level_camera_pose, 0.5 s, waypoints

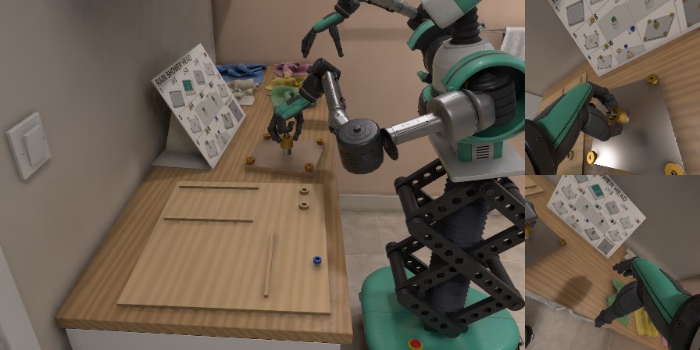R 191 386 1502, 0 100 0, -100 0 10, 96, tips 15 -12 123, 21 106 124, 4 106 125, -13 107 122, -28 104 102. L 57 553 1213, 0 100 2, 99 0 10, 35, tips 15 -22 124, 23 -72 125, 6 -72 125, -10 -40 66, -21 -39 59. Base. Camera 625, -1 49 87, 100 3 0
R548597626500600500400500510096t500500500i500500500m500500500r500500500l500500500 L514638553500600502599500510035t500500500i500500500m500500500r500500500l500500500 B500500500

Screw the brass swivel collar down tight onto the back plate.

R548596625 L514638553500600500559500419015t502473492i499514497m500514496r500500495l501499497
